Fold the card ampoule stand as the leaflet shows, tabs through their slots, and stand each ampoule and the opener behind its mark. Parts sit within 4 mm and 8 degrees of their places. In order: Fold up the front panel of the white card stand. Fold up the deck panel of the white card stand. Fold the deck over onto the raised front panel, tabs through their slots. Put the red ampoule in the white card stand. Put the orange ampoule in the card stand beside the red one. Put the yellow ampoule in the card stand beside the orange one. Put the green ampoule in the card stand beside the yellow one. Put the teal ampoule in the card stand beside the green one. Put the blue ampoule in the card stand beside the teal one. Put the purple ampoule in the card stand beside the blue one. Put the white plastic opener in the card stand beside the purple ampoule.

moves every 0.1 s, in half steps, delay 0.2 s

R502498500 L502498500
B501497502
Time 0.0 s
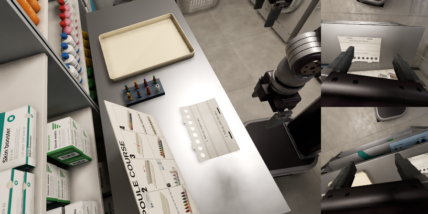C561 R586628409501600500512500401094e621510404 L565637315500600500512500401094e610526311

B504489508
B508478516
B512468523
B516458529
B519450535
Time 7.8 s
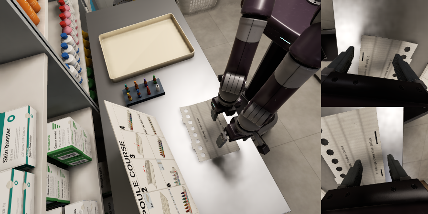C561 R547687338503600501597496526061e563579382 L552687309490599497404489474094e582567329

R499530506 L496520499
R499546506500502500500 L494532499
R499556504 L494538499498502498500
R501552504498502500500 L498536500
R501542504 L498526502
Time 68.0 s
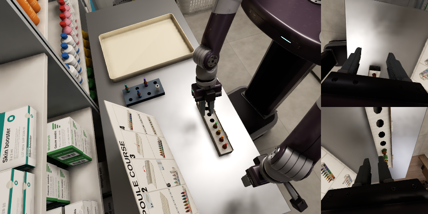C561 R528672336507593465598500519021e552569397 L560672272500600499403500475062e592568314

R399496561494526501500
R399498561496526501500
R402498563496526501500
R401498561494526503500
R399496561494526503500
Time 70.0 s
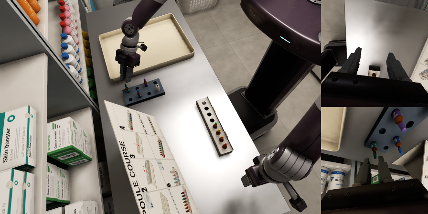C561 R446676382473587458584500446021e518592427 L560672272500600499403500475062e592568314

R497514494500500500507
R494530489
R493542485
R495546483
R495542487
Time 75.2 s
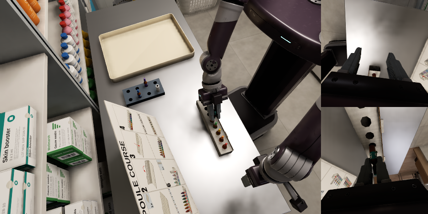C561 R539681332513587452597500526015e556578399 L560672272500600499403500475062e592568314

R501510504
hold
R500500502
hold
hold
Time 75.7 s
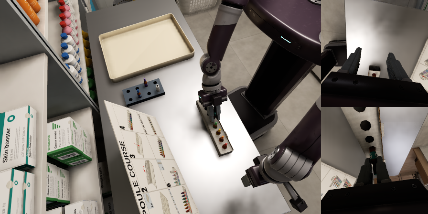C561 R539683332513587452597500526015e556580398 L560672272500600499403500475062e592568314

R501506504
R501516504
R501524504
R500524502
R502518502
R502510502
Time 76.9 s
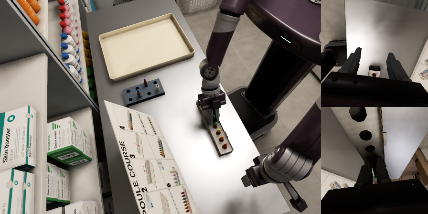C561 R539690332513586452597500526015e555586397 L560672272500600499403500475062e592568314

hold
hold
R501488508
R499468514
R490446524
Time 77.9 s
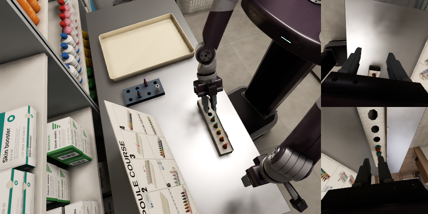C561 R533675340512586451597500524021e554573404 L561672272500600500403500475062e592568314

R398490553500522500500
R396494554500522500500
R396496552500520500500
R398498551500520502500
R396498552500520502500
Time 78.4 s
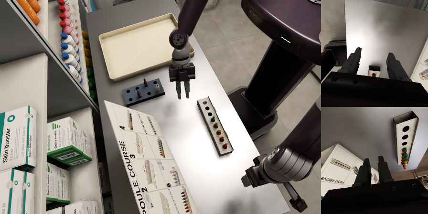C561 R506671353504586450600499507021e543571413 L560672272500600499403500475062e592568314

R398496551500520500500
R398498551500522500500
R400500551500524502500
R403504546500524502500
R412510541500518502500
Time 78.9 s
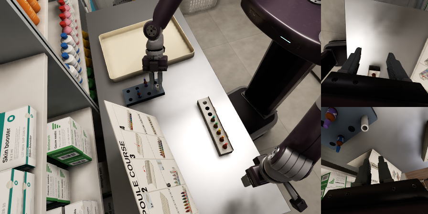C561 R479671366495587450599499488021e531576420 L560672272500600499403500475062e592568314

R430518529500510502500
R455524512
R478522502
R492510499
hold
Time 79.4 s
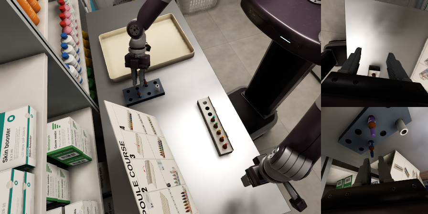C561 R461675373489587451597499478021e522588425 L560672272500600499403500475062e592568314

hold
hold
R501512496500500500507
R500528490
R499542486e490538488 Le498506498
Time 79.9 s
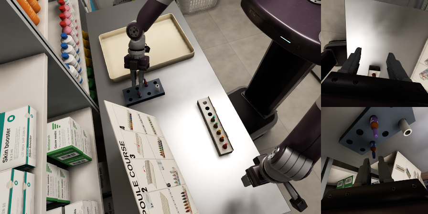C561 R460676373489587451597500477025e522590425 L560672272500600499403500475062e592568314

R499546486
R500542488
R499530492
R500514498
R502502500
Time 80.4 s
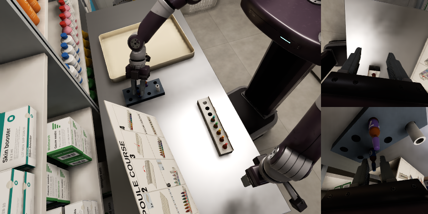C561 R459687369489587452597500478028e520600422 L560672272500600499403500475062e592568314

hold
hold
R502498502498500500485
hold
hold
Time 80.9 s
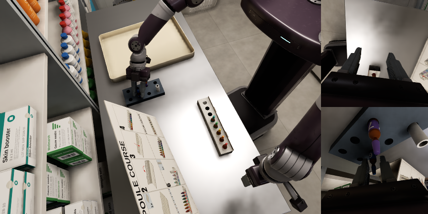C561 R459689369489587451597500478027e520603422 L560672272500600499403500475062e592568314

hold
R501494504500500500497
R501478504
R502456502
R508430499
R518416497
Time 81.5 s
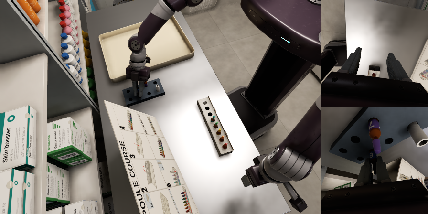C561 R459687369489586451597500478015e520602422 L560672272500600499403500475062e592568314

R543418488500498500500
R569430477502494500500
R588452468502484500500
R599472463500476498500
R605488464500474498500
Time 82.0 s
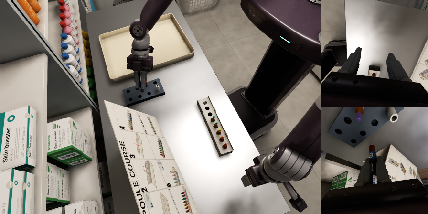C561 R467668366489586451598501479015e525580421 L560672272500600499403500475062e592568314

R605494464500478498500
R605498462500480498500
R607500462500480498500
R607500464500480500500
R605498464500480500500
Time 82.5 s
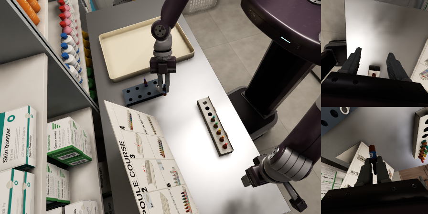C561 R493665356499586450600500498015e537569415 L560672272500600499403500475062e592568314

R605500464500478498500
R603506465500476498500
R597514466500476498500
R588524470500480498500
R571540477500488500500
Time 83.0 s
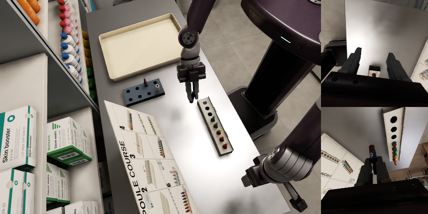C561 R520665346508587451599500517015e549564409 L560672272500600499403500475062e592568314

R552552484
R529550493
R512540500
R503522504
hold
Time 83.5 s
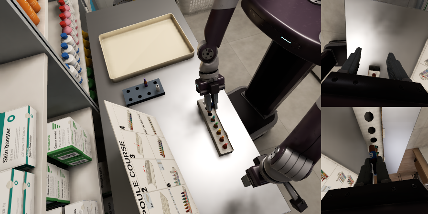C561 R537676340513587452597500526015e555571403 L560672272500600499403500475062e592568314

R500498502
hold
hold
R505502503
R509506502
R509508502
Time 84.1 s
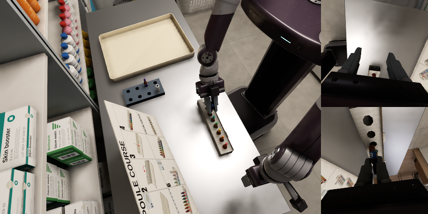C561 R537679340513587452597500526015e554574402 L560672272500600499403500475062e592568314

R504508501
R502510502
R500510502
R501508504
hold
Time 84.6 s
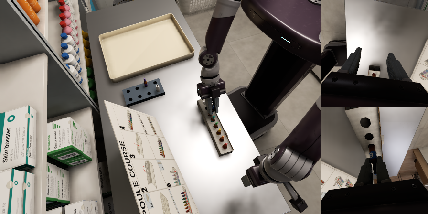C561 R538681339513587452597500526015e555576402 L560672272500600499403500475062e592568314

hold
hold
hold
hold
R501508504
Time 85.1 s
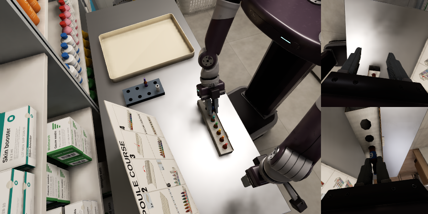C561 R538683339513587452597500526015e555577402 L560672272500600499403500475062e592568314

R500518502
R500524502
R500522502
R501518504
R500512502
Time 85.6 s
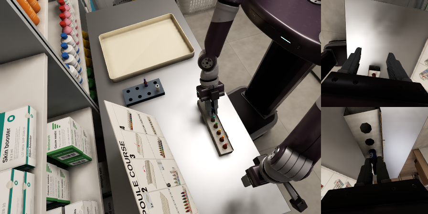C561 R538686340513587452597500526015e554580401 L560672272500600499403500475062e592568314

hold
hold
hold
R501498504500500500506
hold
hold
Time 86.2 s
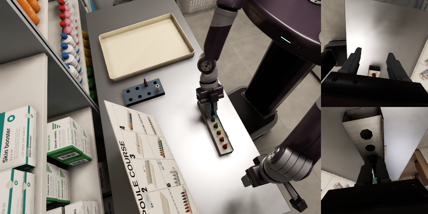C561 R538689340513587452597500526015e554583401 L560672272500600499403500475062e592568314

R502498502
R501492504
R498474511
R495454519
R488436533
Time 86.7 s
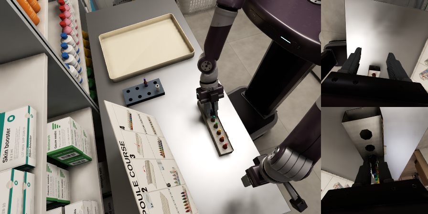C561 R538689340513587452597500526021e554582401 L560672272500600499403500475062e592568314

R473428544
R449438552502504500500
R428456560504510499500
R416476562506516501500
R410488561509518502500
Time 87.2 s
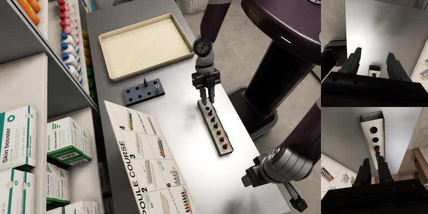C561 R531674348512587452597501525021e552569409 L561672272500600500403500475062e592568314

R407496560508518501500
R408498562508518501500
R408500562508516501500
R405498560508516501500
R406498562508516501500
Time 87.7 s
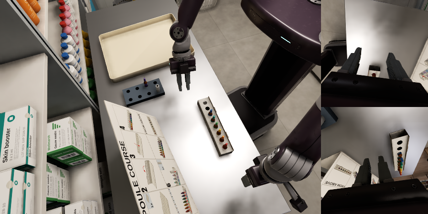C561 R508671364505590456600499510021e542566417 L560672272500600499403500475062e592568314

R406500562509518502500
R407502560509520502500
R411504555508520501500
R416510550508516501500
R428518542504512501500
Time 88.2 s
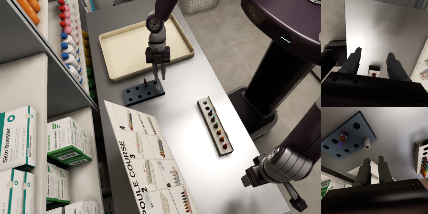C561 R483671379498593462600500495021e531571424 L560672272500600499403500475062e592568314

R452524527502506502500
R474526515
hold
R498504502
R500498500
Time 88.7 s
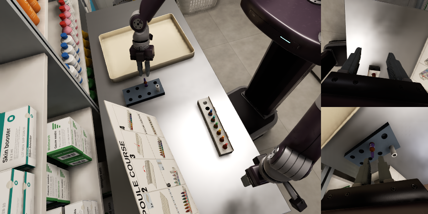C561 R467676388496594466599499486021e523581427 L560672272500600499403500475062e592568314

hold
R502502500500500500507
R502516498
R501530494
R500544490e488538490 Le498506498
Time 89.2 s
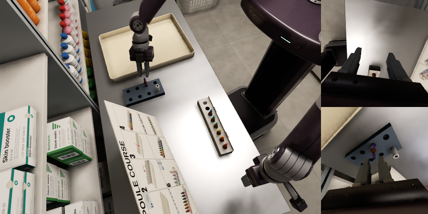C561 R467677387495594466599500486028e522582427 L560672272500600499403500475062e592568314

R500548490
R499540492
R499526496
R502512500
hold
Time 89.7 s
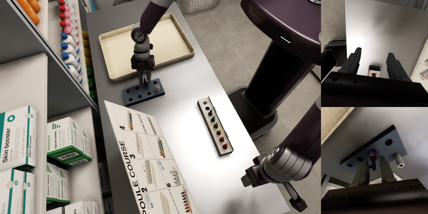C561 R466687385496594466599500486028e520591425 L560672272500600499403500475062e592569314

hold
R502498502500500500485
hold
hold
hold
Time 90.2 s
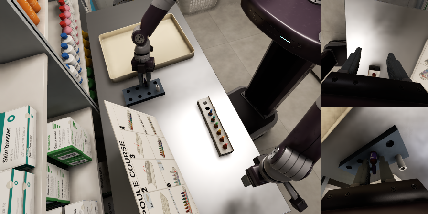C561 R466689384495594466599500486015e520593425 L560672272500600499403500475062e592568314

R502492502
R502472502
R504446501
R509420496
R524410489
R552420474500494500500
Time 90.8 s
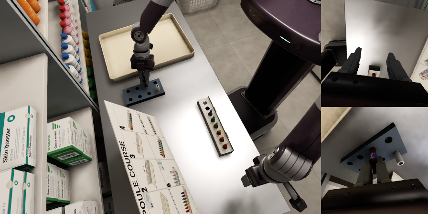C561 R467684384495594466599500486015e521588425 L560672272500600499403500475062e592568314

R580440459500488500500
R596462450500484498500
R602480447500480498500
R604492446500480498500
R606496446500482498500
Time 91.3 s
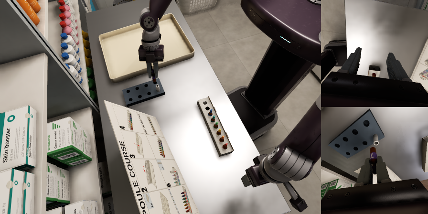C561 R482666376497594466600501493015e531568421 L560672272500600499403500475062e592569314

R606498446500482498500
R606500448500482498500
R604502448500482500500
R602504447500480500500
R598512449500480498500
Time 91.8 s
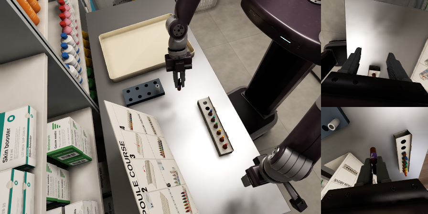C561 R509665362503594466600500509015e544561413 L560672272500600499403500475062e592569314

R589524455498482498500
R573542464498488498500
R552554474
R528554489
R510540498
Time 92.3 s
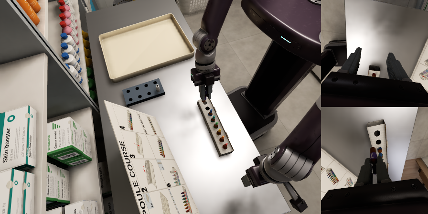C561 R532671349508594467597500524015e554563403 L560672272500600499403500475062e592569314

R502520502
hold
hold
R503502504
R503508504
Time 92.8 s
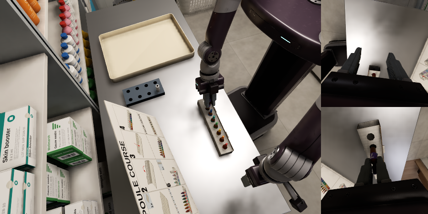C561 R536680347509594467597500525015e554569400 L560672272500600499403500475062e592569314

R501510504
R501510504
R500510502
R500510502
hold
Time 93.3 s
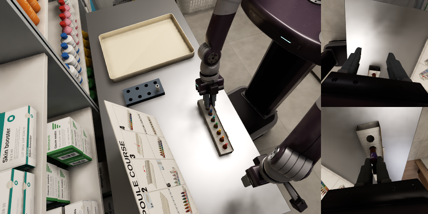C561 R536682347509594467597500525015e554571400 L560672272500600499403500475062e592569314

hold
hold
R503508504
R503518504
R500522502
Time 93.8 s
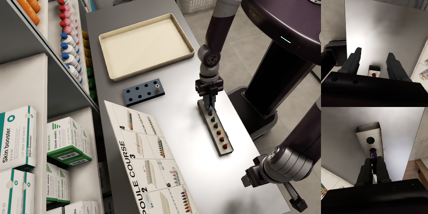C561 R536684347509594467597500525015e554572400 L560672272500600499403500475062e592569314

R500522502
R501518504
R500512502
R500506502
hold
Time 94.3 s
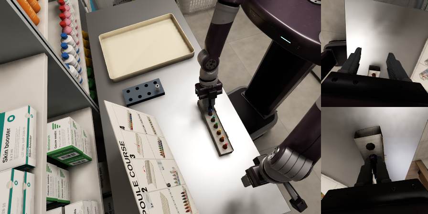C561 R536689347509594467597500525015e553577399 L560672272500600499403500475062e592569314

hold
R500498502500500500506
hold
hold
hold
R501488506
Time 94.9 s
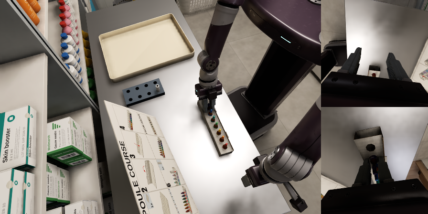C561 R536690347509594467597500525021e553578399 L560672272500600499403500475062e592569314

R500468510
R493446518
R483426528
R463426539500504500500
R436440548500510500500
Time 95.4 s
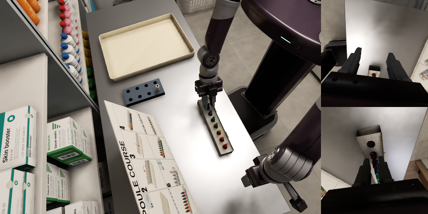C561 R535684349509594467597500525021e554573401 L560672272500600500403500475062e592569314

R414460554502514500500
R407476558502516500500
R403486559500518500500
R401490557500518500500
R401492557500518500500
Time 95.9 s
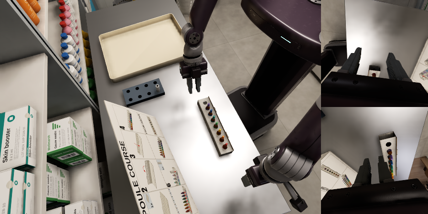C561 R518670361506594466599500516021e547563411 L560672272500600499403500475062e592569314

R403496557500520500500
R408500554500518502500
R413506547502516502500
R431514535
R457522520500504502500
